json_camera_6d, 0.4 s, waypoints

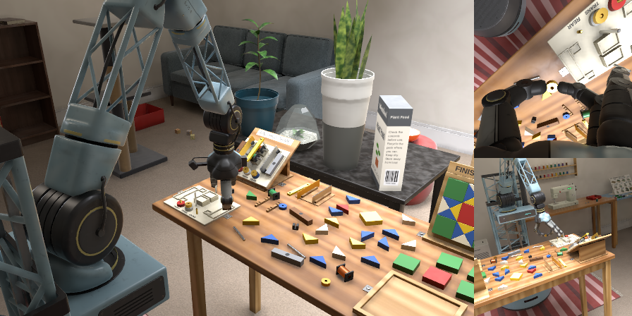R -34 132 1347, 2 88 48, -9 -48 87, 17, tips 0 -23 158, 30 111 168, 0 18 160, -30 108 169. Base. Camera 754, -2 -91 -41
{"arm": {"position": [-0.034, 0.132, 1.347], "rotation": [-0.995, 0.060, -0.075, -0.095, -0.476, 0.874], "gripper": 0.017, "thumb": [0.000, -0.023, 0.158], "index": [0.030, 0.111, 0.168], "middle": [0.000, 0.018, 0.160], "ring": [-0.030, 0.108, 0.169]}, "base": [0.000, 0.000, 0.000]}

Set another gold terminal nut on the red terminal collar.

{"arm": {"position": [-0.168, 0.101, 1.428], "rotation": [-1.000, 0.019, -0.003, -0.012, -0.480, 0.877], "gripper": 0.003, "thumb": [0.000, -0.021, 0.157], "index": [0.030, 0.115, 0.165], "middle": [0.000, 0.015, 0.159], "ring": [-0.030, 0.108, 0.169]}, "base": [0.000, 0.000, 0.000]}
